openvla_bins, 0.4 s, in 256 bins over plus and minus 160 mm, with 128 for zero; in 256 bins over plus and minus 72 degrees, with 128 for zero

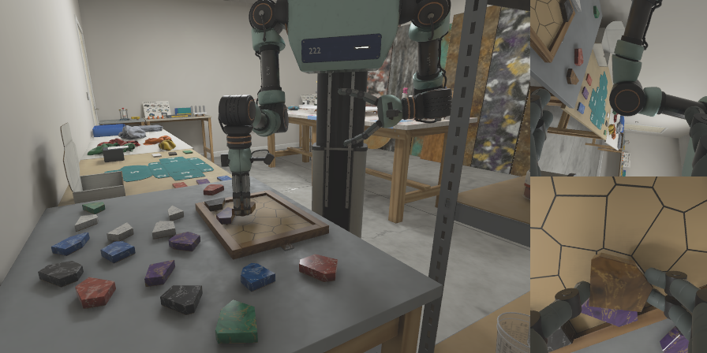R -58 71 766, 3 96 27, 8 27 -96, 51, tips 0 -35 145, 12 33 146, -12 34 146. L 235 -170 870, -95 10 31, -16 -97 -19, 126, tips 0 75 145, 12 -74 147, -12 -74 147. Base. Camera 328, -3 -96 -27

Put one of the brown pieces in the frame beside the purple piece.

126 128 129 128 128 128 74 128 128 128 128 128 128 128 128 128 128 128 128 128 128 128 255 128 128 128 128 128 128 128 128 128 128 128 128
